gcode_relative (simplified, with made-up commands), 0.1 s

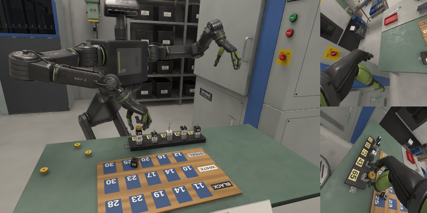R 397 -185 104, 0 -1 -100, 59 81 -1, 35, tips 15 22 124, 23 71 125, 6 72 125, -10 41 65, -21 39 59. L 502 329 336, 0 0 -100, -100 0 0, 96, tips 15 12 123, 21 -106 124, 4 -106 125, -13 -107 122, -28 -104 102. Base. Camera 994 -674 480, -65 68 -34, 71 70 3

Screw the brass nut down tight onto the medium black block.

T1 G91 G1 X-0.4 Y-0.1 Z0.3 A-0.1 B0.1 C7.7 S35.1
